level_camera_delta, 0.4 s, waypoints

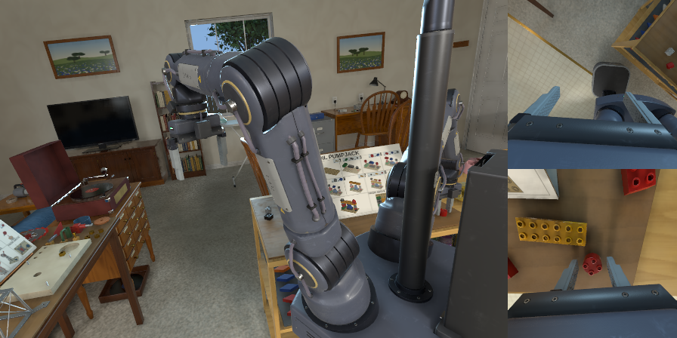R 740 632 1034, 0 100 0, 97 0 24, 48. L -146 198 623, 0 100 0, 77 0 63, 110. Base. Camera 661, -4 33 94, 99 11 0

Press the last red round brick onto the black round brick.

R499503500501500500458 L500500500500500500500
